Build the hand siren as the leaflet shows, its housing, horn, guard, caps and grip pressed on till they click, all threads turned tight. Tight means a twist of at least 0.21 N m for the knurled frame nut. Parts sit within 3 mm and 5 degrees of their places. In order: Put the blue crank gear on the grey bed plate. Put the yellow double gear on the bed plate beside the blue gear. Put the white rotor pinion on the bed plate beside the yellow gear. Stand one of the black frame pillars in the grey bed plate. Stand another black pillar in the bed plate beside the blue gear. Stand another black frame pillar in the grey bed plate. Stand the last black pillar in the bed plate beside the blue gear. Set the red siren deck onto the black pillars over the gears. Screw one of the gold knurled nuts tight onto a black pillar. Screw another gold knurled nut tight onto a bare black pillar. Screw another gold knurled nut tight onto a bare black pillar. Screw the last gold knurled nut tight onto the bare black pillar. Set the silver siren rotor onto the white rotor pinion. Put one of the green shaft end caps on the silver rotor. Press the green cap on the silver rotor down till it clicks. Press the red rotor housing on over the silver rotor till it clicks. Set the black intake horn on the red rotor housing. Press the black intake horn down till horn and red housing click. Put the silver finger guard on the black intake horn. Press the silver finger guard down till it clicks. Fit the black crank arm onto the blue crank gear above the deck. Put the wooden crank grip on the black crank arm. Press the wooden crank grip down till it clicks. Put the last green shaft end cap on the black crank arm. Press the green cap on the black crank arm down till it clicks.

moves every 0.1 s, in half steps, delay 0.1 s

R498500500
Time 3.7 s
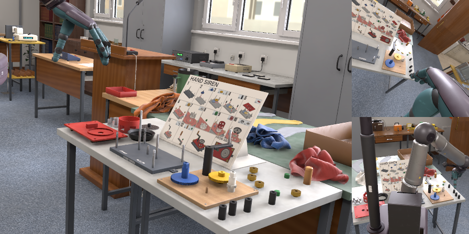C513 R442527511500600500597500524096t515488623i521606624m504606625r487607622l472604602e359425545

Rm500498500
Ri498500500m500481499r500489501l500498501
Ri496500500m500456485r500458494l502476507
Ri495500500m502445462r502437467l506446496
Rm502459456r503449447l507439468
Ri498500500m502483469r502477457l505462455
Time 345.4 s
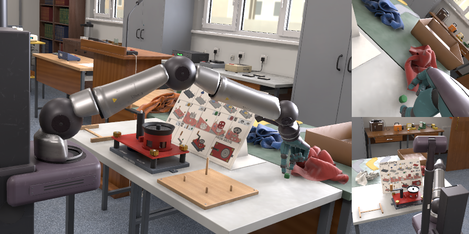C513 R603614585500600500566500575023t515520624i515572626m506544574r490540566l478539559e503536548

R498522500t500504500i500494500
R498516500t500504500i500494500
Rt500504500i500494500
Rt499505500i500494500
Rt499505500i500493500
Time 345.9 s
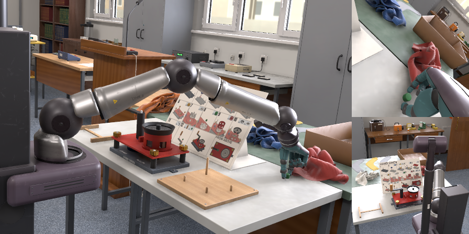C513 R602618585500600500566500575012t515526625i516563626m506544574r490540566l478539559e504538548

Rt499505500i500493500
Rt500505500i501493500
Rt501503499i501495498
Rt501509497i502490496m500500499r500500499l501500499
Rt502515495i503486494m500500497r500500497l501500497
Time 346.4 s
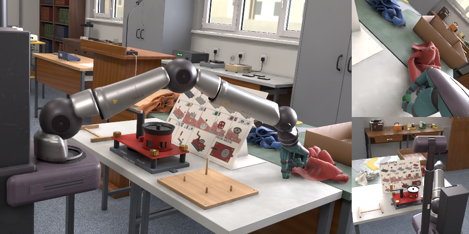C513 R602618585500600500566500575007t515529625i516557626m506544574r490540565l479539559e504538548

Rt502517495i503485494
R496496499t502517495i502485494m500500497r500500497
R486484500m500500497r500500497l500500498
R470470502m500500497l500500498
R444460505m500500497r500500497l500501498
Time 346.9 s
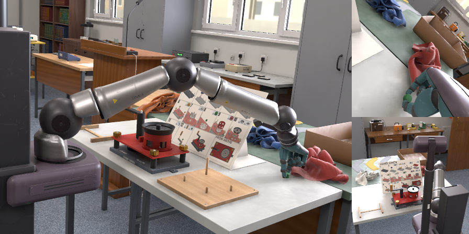C513 R601616585500600500566500575005t515530624i516557625m506544569r490540561l479540555e503535548

R418458508
R395456511500498500500m500500497r500501497l500501498
R380454511
R374452512500496500500e415400497
R372452510500494502500m500500497r500501499l500501498
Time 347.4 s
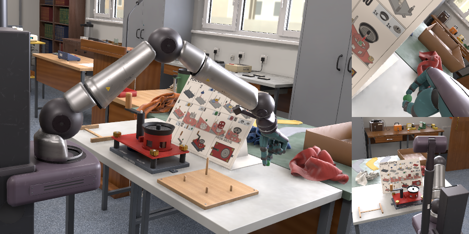C513 R579607587501600500566500575005t515530624i516557625m507544565r490541557l478541552e488512547

R373452512498492502500
R373452514498492502500
R373452518500492502500t503517495m500501499r499501499
R372454520500492500500
R374456524500492500500
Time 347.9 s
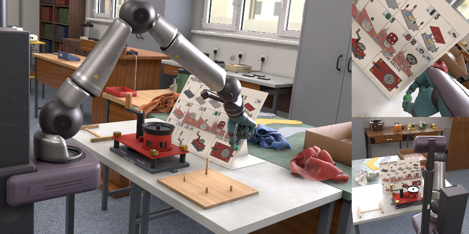C513 R552596591500600500561500579006t515530624i516557625m507545562r490542556l478542551e468496544

R374456526500492500500
R375458532500492502500
R375458534500494502500
R378460538500494502500
R378460542500492502500
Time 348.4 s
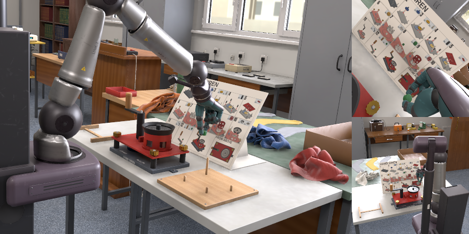C513 R525587598500600500557500582006t515530624i516557625m507545562r490542556l478542551e446487540

R381460545498492500500
R379462548498492500500
R379462550500494500500
R381464551
R383464551500498502500
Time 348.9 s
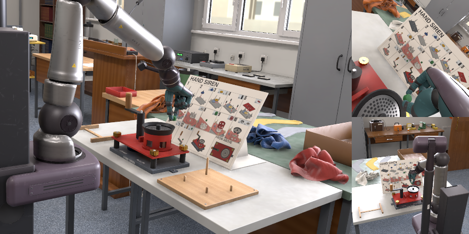C513 R498579608501600500553500585006t515530624i516557625m507545562r490542556l478542551e429484532

R387466551500498502500
R399468545
R412474539
R433482531
R452492520
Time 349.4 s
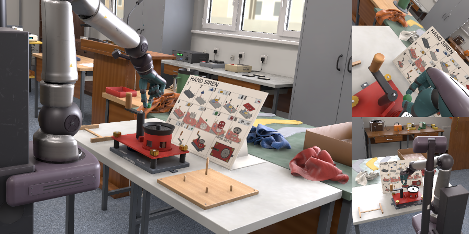C513 R477573618500600499552500585006t515530624i516557625m507545562r490542556l478542551e423484526

R473498511
R488500503
hold
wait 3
R502500498
R504500498
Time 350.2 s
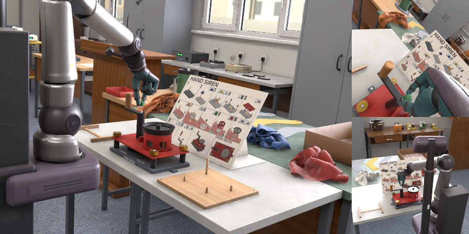C513 R474573620500600500552500585006t515530624i516557625m507545562r490542556l478542551e423484525

hold
hold
hold
R500506498498500502500
R500514500494500503500
R500518502493500505500
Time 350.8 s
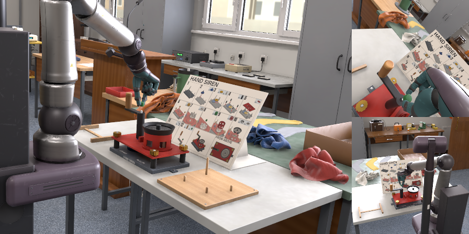C513 R474574620499600498552502585006t515530624i516557625m507545562r490542556l478542551e424484527

R500518502
R500516500496500502500
R500514498
R500512498
R500510498
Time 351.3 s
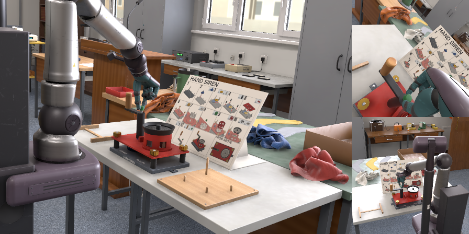C513 R474578620497600495552505585006t515530624i516557625m507545562r490542556l478542551e426484529

R500508498t503517495i502486495
R500506498
R500504498
hold
hold
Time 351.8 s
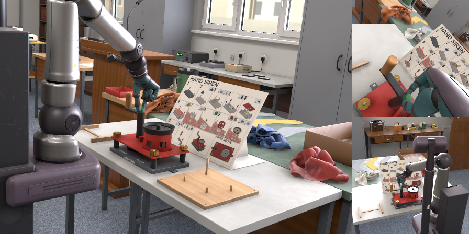C513 R474579620497600495552505585006t516531624i516557626m507545562r490542556l478542551e426484530

hold
Rt501508498i501492498
R500498498t500499500i500499500
Rt500498500i500502500
R500496498t500496500i499504500
R500486498502500500500t500491500i499513499m500500502r500499502l500499501
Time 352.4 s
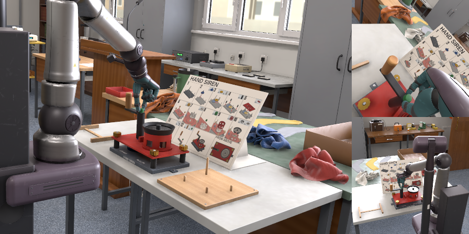C513 R474579620497600495552505585010t515528624i516560626m507545562r490542556l478542551e426484530

R499476494t500483500i499520499m500497504r501497503l501497503
R496470484504500498500t500490500i500516500m500499505r500498506l500499504
R488472471506500497500i500508500m500498508r500499504l501499503
R483482460506500497500m500500506r500500503l501500505
R480492454506500497500m499500506r500500502
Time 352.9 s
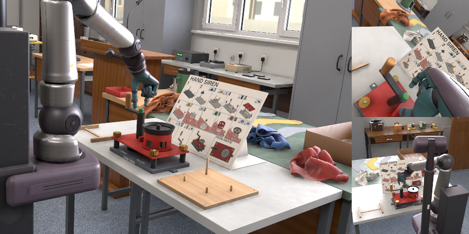C513 R473574617499600498552502585030t515515624i515578625m507543571r490540562l479540556e421484524

R485504462r500500502l500500504
R491512473r500500502l500500502
R496514486502500500500r500500502
R497514494r500500502
R500514498
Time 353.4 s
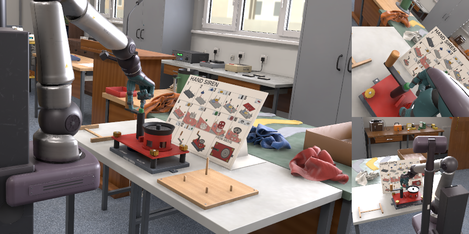C513 R471576612500600501552500585030t515515624i515578625m506543574r490540565l479539559e418484519

R500514498
R500520498
R500526498
hold
R498526496i501502501
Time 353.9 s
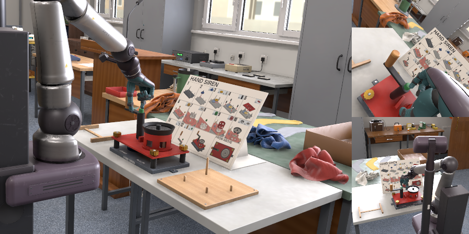C513 R471577612501600503552497585030t515515624i514577625m506543574r490540566l479539559e418484520

hold
Ri501503501
hold
R498520496i501504502
R498512496
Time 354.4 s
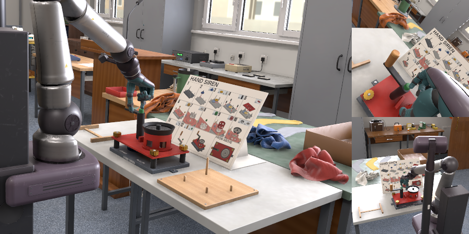C513 R471577612502600504552496585029t515515624i515577625m506543574r490540566l479539559e418484519

R498500498i501505502
R497486508492498503500
R497472523494496503500
R496458547496492501500i500501500
R490450566498490502500i500498499
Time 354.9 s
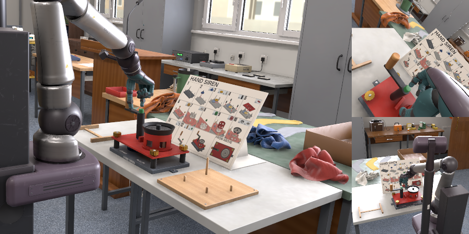C513 R470573615500600500550500586032t515515624i516581627m506543574r490540566l479539559e418484520

R478446583500486500500i499497499
R469444591500486500500
R458452584500486500500
R457468572500488500500
R466496547502490500500
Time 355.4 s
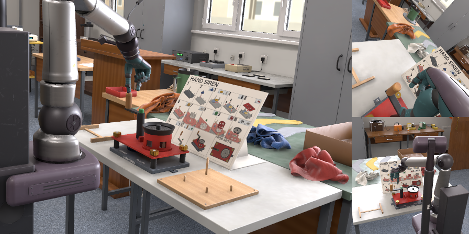C513 R463562634500600499542500591030t515515624i515579626m506543574r490540566l479539559e425484528

R479518527
R493522509
hold
hold
hold
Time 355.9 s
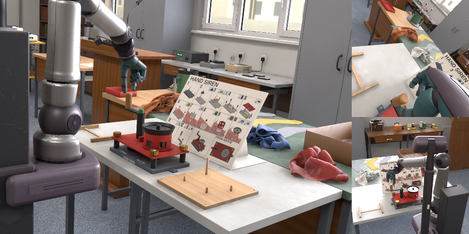C513 R461565637500600500539500592030t515515624i515579626m506543574r490540566l479539559e427484531

R499508496500498502500t499505500i500494500
R499518496
R499524496i500494500
R499522496t500504500i500494500
R499516496t500504500i500494500
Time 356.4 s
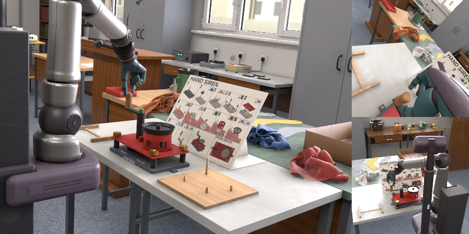C513 R461569637499600500539500592022t515520624i515572626m506543574r490540566l479539559e428484532

R499510496t500504500i500494500
Rt500504500i500493500
R502502498t500504500i500493500
Rt500505500i500493500
Rt500505500i500493500
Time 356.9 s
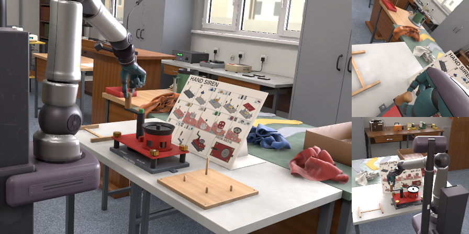C513 R461570637499600500538500592012t515526625i515563626m506543574r490540566l479539559e428484533

Rt500501500i500496499
Rt500505498i501492497m500500499r500500499l500500499
Rt501510497i502489496m501500497r500500497l500500497
Rt502514496i502489496l501500497
Rm500500497r500500497
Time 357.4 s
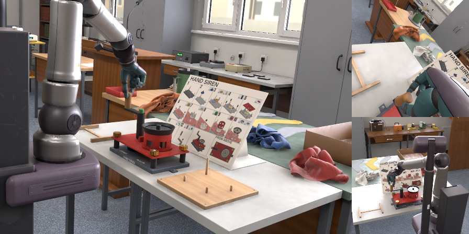C513 R461570637499600500538500592010t515526624i516560625m507543572r490540563l479539557e428484533

Rm500500497r500500497l501501498
Ri502489496m500500497l500500498
Rt502512497m500500497r500500497l500500498
Rm500500497r500501497l500500498
R502498500
Ri501489497m500500497r500501498l500501498
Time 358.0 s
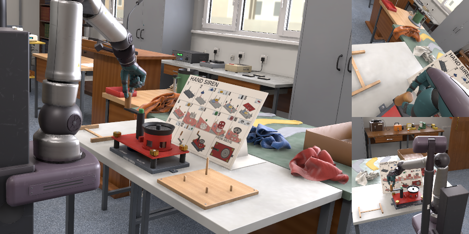C513 R461570637499600500538500592010t515527624i516560625m507544567r490540559l479540554e428484533

hold
hold
R499498496m500501498r500501499l500501499
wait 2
Rr499501499l500500499
Rt501506499i501494498r500501500
R500496498t500499500i500499500r500499500l500500501
Rt500498500i500502500r500499501l500500501
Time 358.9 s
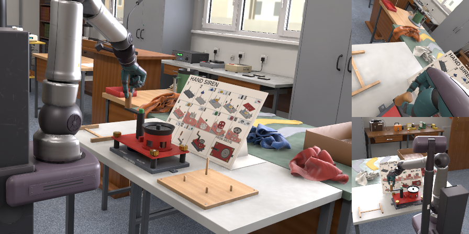C513 R461570637499600500538500592011t515527624i516560626m507545563r490542556l478542551e428484533

Rt500496500i499504500
Rt500491500i499514500m500500502r500500502l500500501
Rt501479500i500525499m500497504
R499494496t500481500i500524499m500499507r500499506l501498504
R499484496t500488500m500500506r500499504l501499503
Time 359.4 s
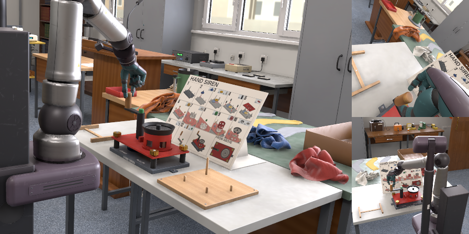C513 R461570637499600500538500592035t515511625i515580626m507543566r490541559l478541553e428484533

R503472496t500497500i500505500m500501506l501497504
R513464492m500500504r500500502l501499503
R530460484r500500502
R549458474r500500502l500500502
R566456463m500500501r500500502
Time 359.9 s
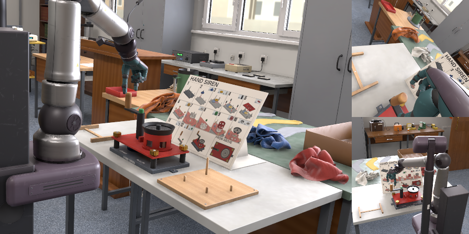C513 R464564636499600500539500592047t515504624i515589625m507543573r490540564l479539558e427484530

R577454456
R579454452l500500501
R571456455
R557466460
R544478468
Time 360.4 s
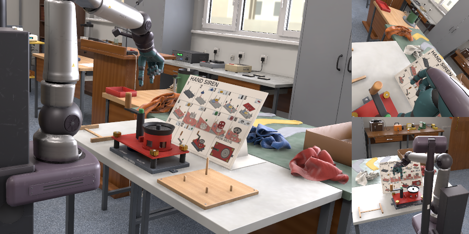C513 R479554627499600500539500592047t515505624i515589625m507543574r490540566l478539560e425484528

R529490478
hold
hold
hold
hold
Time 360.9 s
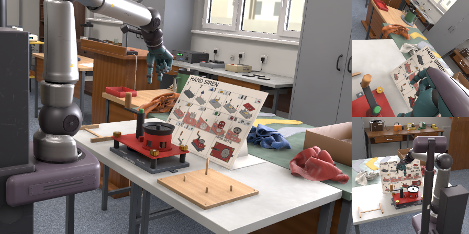C513 R484552624499600500538500592047t515505624i515589625m507543574r490540566l478539560e425484528

hold
hold
hold
hold
hold
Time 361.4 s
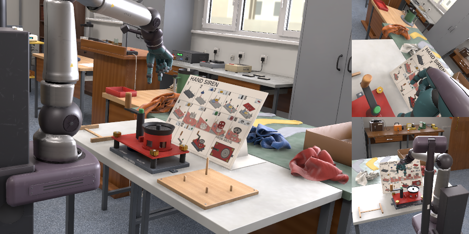C513 R484552624499600500538500592047t515505624i515589625m507543574r490540566l478539560e425484528

hold
hold
hold
hold
hold
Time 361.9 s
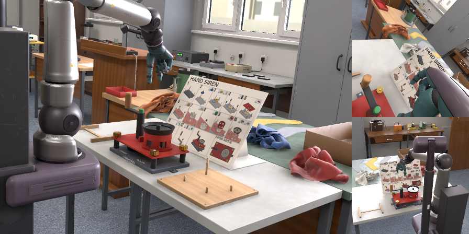C513 R484552624499600500538500592047t515505624i515589625m507543574r490540566l478539560e425484528

done
